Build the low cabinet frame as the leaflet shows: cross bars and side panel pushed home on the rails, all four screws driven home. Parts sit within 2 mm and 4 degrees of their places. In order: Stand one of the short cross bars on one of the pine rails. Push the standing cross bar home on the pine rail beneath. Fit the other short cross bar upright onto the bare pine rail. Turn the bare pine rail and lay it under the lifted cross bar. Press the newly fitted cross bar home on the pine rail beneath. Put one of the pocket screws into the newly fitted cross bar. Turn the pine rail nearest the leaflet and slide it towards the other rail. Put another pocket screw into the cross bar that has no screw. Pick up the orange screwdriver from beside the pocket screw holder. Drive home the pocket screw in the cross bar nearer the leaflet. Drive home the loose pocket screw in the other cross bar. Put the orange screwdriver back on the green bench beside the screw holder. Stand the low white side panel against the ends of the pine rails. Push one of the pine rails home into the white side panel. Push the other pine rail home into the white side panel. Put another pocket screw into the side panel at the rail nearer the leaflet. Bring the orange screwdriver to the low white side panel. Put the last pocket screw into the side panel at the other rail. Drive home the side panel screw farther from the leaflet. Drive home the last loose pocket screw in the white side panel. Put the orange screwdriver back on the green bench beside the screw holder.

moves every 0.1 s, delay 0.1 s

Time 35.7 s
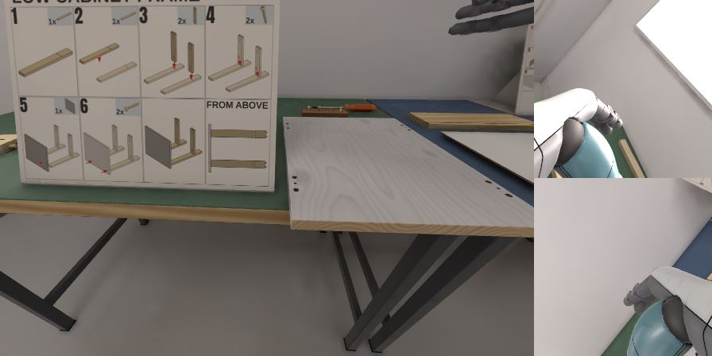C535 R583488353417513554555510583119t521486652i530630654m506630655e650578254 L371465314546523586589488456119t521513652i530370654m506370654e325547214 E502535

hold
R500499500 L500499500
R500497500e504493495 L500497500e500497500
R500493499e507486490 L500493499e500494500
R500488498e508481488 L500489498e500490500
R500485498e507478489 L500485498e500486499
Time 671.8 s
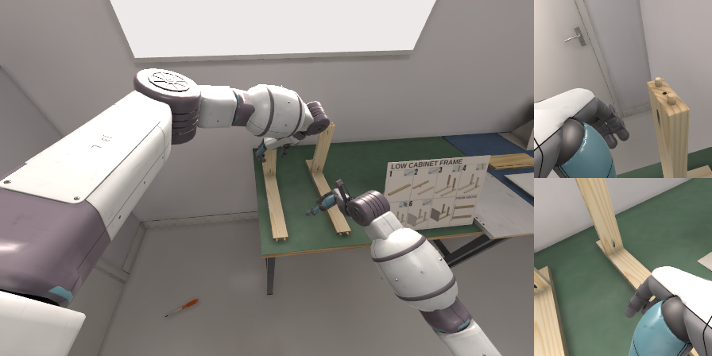C546 R549658363434573517552528581055t522507653i521609655m509554593e620639230 L505632412492596527598502521063t521483653i533400655m509400655e448545344 E502546

R541504458518485500500
R540507458520488498500e548442440
R537510458520491496500e548433450
R534512458520493494500e538437458
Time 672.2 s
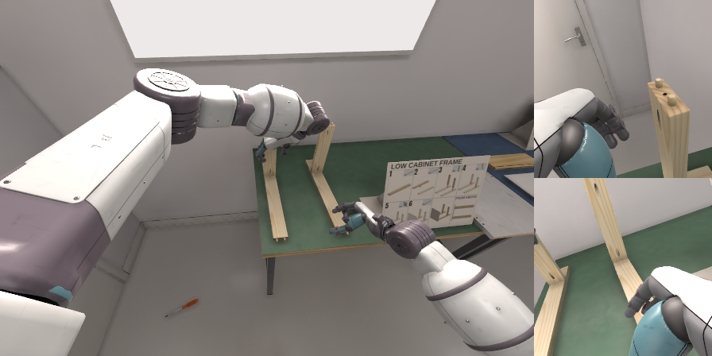C546 R565659347431570519533507594055t522507653i521609655m509554593e640621205 L505631412492596527598502521063t521483653i533400655m509400655e448545344 E502546

R530515459519495491500e515461454
R527517461518498489500e492487447
R525520461516501486500
R524523462514503483500
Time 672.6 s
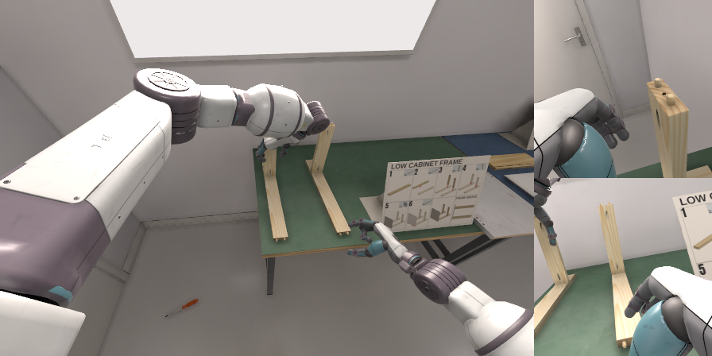C546 R578664331438571533525478594055t521507653i521609655m509554593e647604185 L505631412492596527598502521063t521483653i533400655m509400655e448545344 E502546

R522524465512505480500
R520525469508507479500
R518527473504509478500
R516526477502510478500
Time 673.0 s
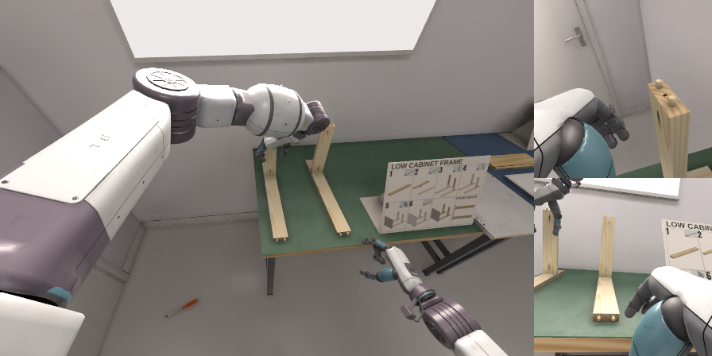C546 R588673318460578549522457587055t521507653i521609655m509554593e628612161 L505631412492596527598502521063t521483653i533400655m509400655e448545344 E502546

R514526480499511478500
R513526482497511479500
R512525485495511479500
R511524488494511480500
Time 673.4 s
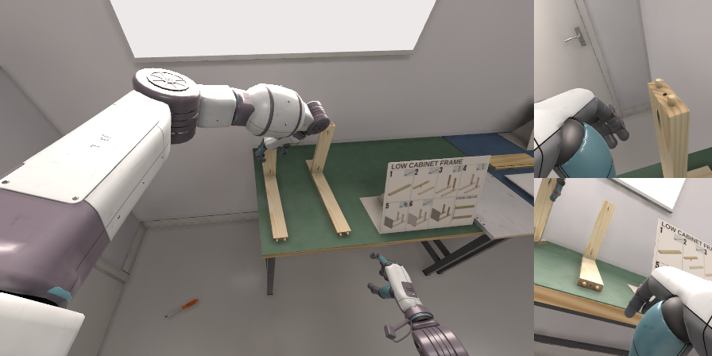C546 R595684310492585552520450584055t522507653i521609655m509554593e599624148 L505631412492596527598502521063t521483653i533400655m509400655e448545344 E502546

R508520491494509483500e440522499
R506516493495507487500e455515501
R504509497497504493500e474509503
Re487505502
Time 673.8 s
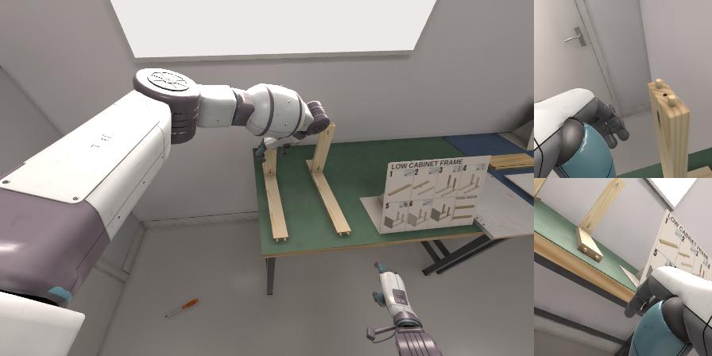C546 R600692305518587545519452585055t522507653i521609655m509554593e576633146 L505631412492596527598502521063t521483653i533400655m509400655e449545344 E502546

Re498501500
hold
hold
hold
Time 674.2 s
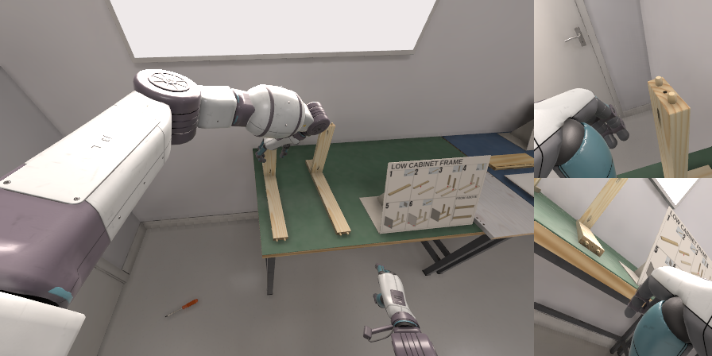C546 R601693305521587544519452586055t522507653i521609655m509554593e572634147 L505631412492596527598502521063t521483653i533400655m509400655e448545344 E502546

hold
L500501500
hold
hold
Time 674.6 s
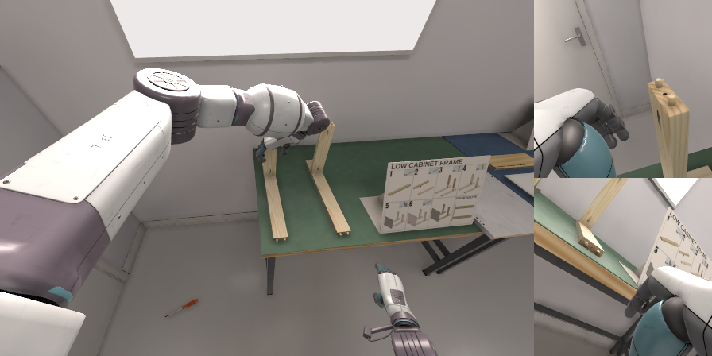C546 R601693305521587544519452586055t522507653i521609655m509554593e572634147 L505631412492596527598502521063t521483653i533400655m509400655e448545344 E502546

B497501501
B488505505
B474510511
B460514518
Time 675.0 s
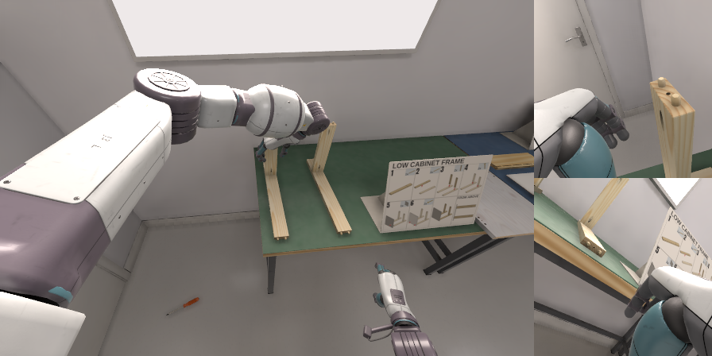C546 R600693304520588544520453586055t522507653i521609655m509554593e572634146 L505632411492596527598503521063t521483653i533400655m509401655e449545344 E502546

R498496495501501499500 B448518522
B441520525
R499499498 B438522526
L500500499 B440521526
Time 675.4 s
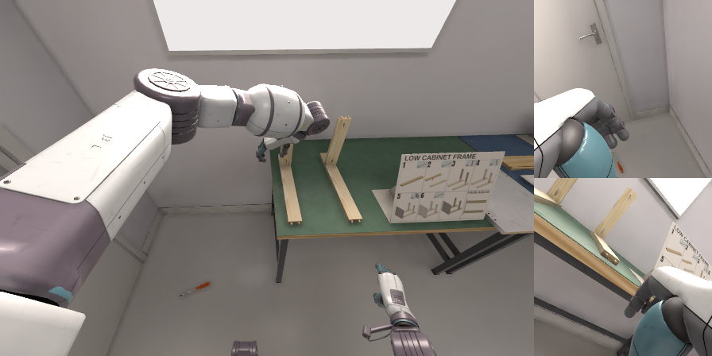C546 R601693305522587544520452585055t522507653i521609655m509554593e572635150 L505631412492596527598502521063t521483653i533400655m509401655e451545348 E502546

L501501501 B445520524
B453516521
B464513516
B478508510
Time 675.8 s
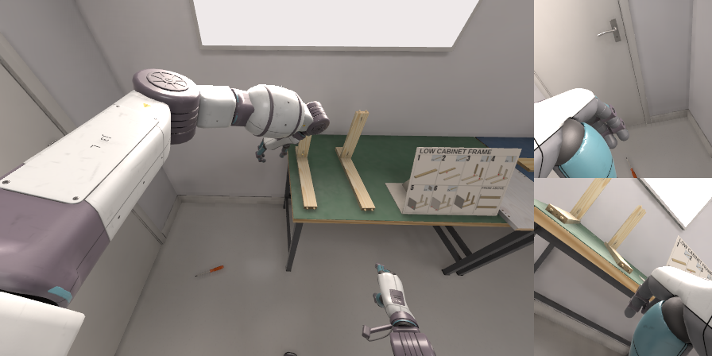C546 R601692306522587544520452585055t522507653i521609655m509554593e571635150 L505631412492596528598502521063t521483653i533400655m509401655e450545347 E502546

B491503504
hold
hold
hold
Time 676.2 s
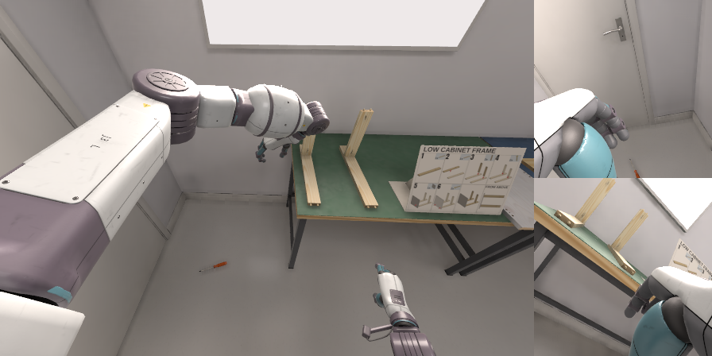C546 R601693305522587544520452585055t522507653i521609655m509554593e570635147 L505632412492596527598502521063t521483653i533400655m509401655e448545344 E502546

hold
hold
hold
hold
